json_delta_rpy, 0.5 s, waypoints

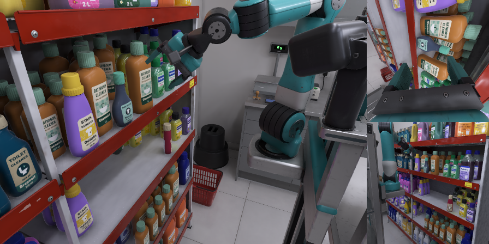R 561 71 561, 76 6 -64, 62 23 75, 80. Camera 259 630 730, 35 -82 -46, -92 -40 1

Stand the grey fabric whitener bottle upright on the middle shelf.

{"arm": {"position": {"x": 38.7, "y": -42.0, "z": -16.1}, "rotation": {"roll": 35.4, "pitch": 16.4, "yaw": -18.7}, "grip": 0.78}}
